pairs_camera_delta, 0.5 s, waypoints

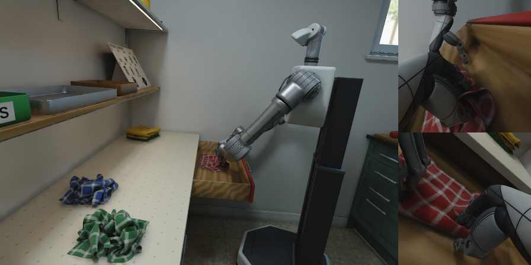R 174 180 1707, -14 95 26, -99 -15 0, 29, tips 15 28 134, 25 73 136, 7 73 135, -11 73 132. L 166 220 1559, -9 83 54, -12 53 -84, 33, tips 15 -27 134, 25 -76 136, 7 -76 136, -11 -74 131. Base. Camera 1313, 7 -96 -26

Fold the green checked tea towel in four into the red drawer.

R: position x=+0 y=+0 z=+0 grip=+1 thumb thumb_x=+0 thumb_y=-1 thumb_z=+1 index index_x=+0 index_y=+1 index_z=+0 middle middle_x=+0 middle_y=+1 middle_z=+0 ring ring_x=+0 ring_y=+1 ring_z=-1 | L: position x=+0 y=+0 z=+0 grip=-15 thumb thumb_x=+1 thumb_y=-9 thumb_z=-2 index index_x=+0 index_y=+5 index_z=-1 middle middle_x=-1 middle_y=+4 middle_z=-1 ring ring_x=+0 ring_y=+5 ring_z=+0
